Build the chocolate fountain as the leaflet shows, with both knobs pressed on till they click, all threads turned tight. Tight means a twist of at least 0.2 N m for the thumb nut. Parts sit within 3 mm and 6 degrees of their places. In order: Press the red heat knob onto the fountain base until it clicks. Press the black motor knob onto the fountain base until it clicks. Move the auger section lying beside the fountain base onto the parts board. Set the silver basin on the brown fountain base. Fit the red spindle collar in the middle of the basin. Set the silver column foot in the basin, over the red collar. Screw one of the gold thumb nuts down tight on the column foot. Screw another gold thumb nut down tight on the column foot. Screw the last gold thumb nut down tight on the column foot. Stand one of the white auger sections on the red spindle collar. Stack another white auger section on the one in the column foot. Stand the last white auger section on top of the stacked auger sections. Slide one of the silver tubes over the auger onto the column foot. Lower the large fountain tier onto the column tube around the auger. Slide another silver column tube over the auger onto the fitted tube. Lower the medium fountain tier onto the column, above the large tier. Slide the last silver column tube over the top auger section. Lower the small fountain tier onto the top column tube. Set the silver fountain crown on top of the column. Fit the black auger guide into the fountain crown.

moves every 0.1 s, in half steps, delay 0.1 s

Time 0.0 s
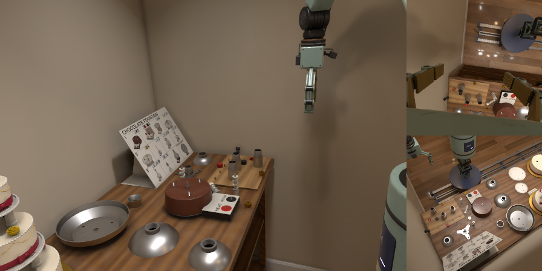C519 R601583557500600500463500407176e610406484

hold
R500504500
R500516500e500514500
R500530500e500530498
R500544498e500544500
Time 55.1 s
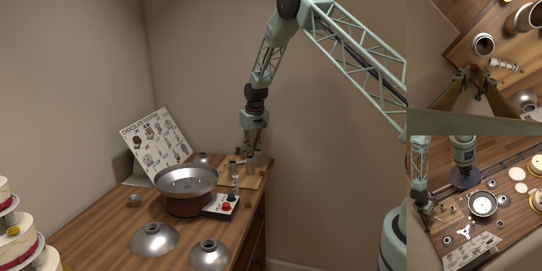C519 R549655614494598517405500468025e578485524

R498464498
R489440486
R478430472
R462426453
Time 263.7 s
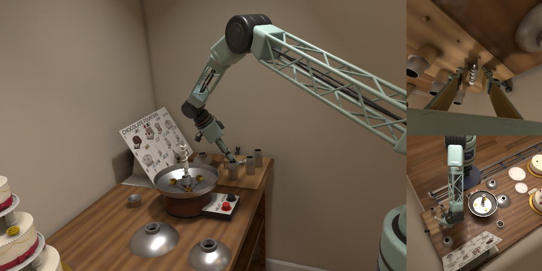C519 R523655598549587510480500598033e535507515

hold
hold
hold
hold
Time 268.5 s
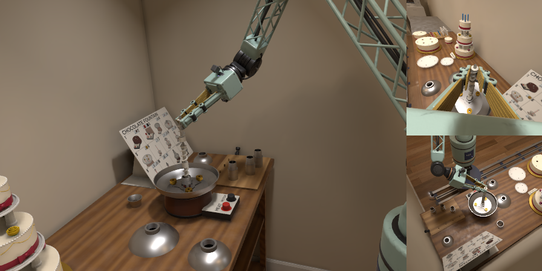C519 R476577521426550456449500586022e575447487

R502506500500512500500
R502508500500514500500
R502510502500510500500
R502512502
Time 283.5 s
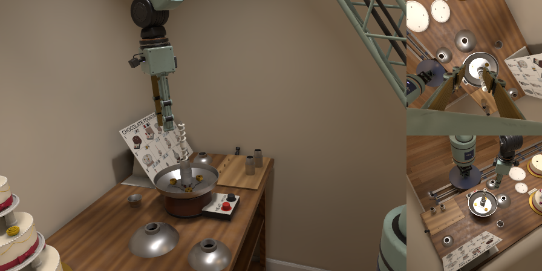C519 R460572497501600501460499592064e548435440

R462590434
R465596438
R468598445
R471602449
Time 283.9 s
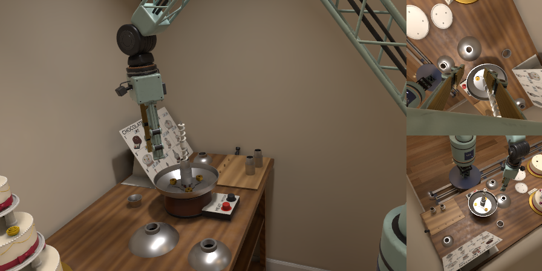C519 R451593481502600501460500592064e534442437

R475606456
R480608461
R484604471499500504500
R487596478
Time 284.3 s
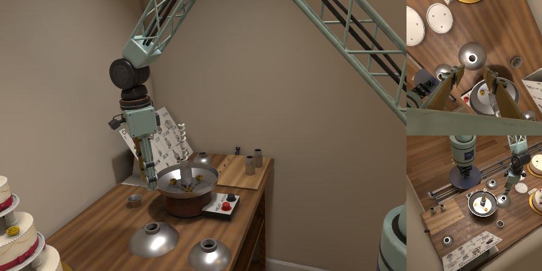C519 R446613473502600501460500592064e525449437

R493582487
R497568495
R500552500
R500542500
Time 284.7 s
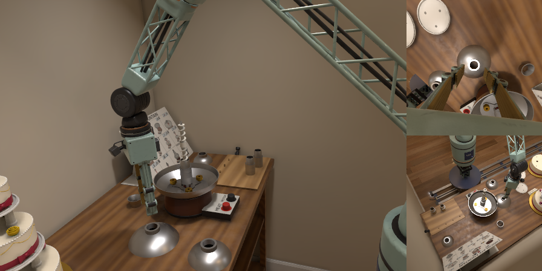C519 R444632470501600501460500592064e514459440

R502528500
R500520500
R500512500
R500506500
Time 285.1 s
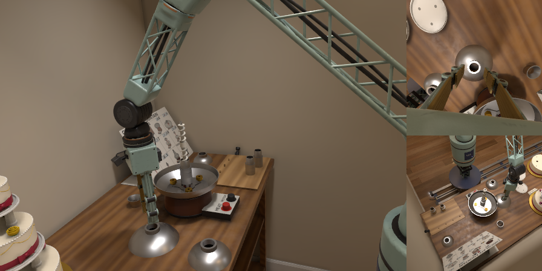C519 R444638470500600501460500592064e512461441

hold
hold
hold
R500514500
R500528500
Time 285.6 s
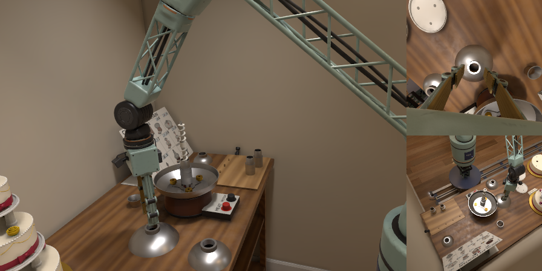C519 R444638470500600501460500592064e512462441

R500538500
R500538500
R500532500
R500522500
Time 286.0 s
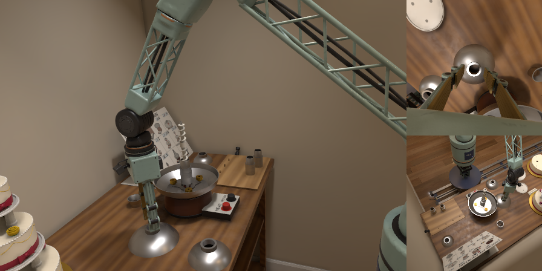C519 R444646470501600500460500592064e508467442

R500510500
hold
hold
R500498500498500500472
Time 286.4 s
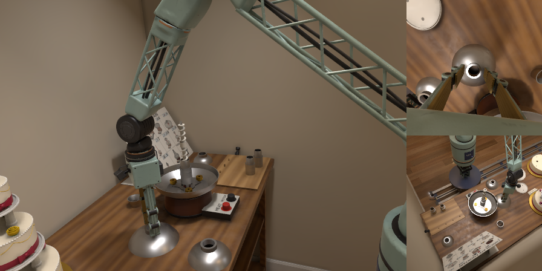C519 R444648470500600501460500592064e507468443

hold
hold
hold
hold
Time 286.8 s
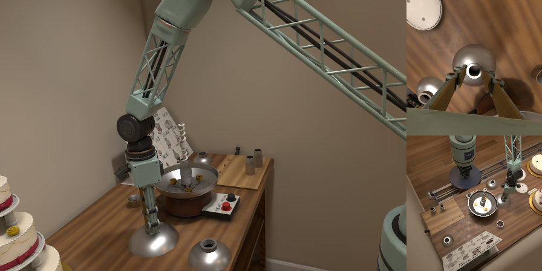C519 R444648470500600500460500592049e508468443

hold
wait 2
R500484500
R500462500
R502434500
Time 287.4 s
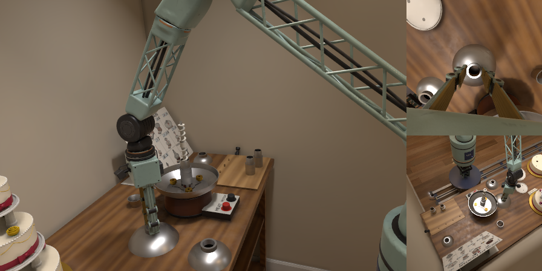C519 R444646470500600500460500592049e509466442

R500412500
R500398500
R498390502
R501388504
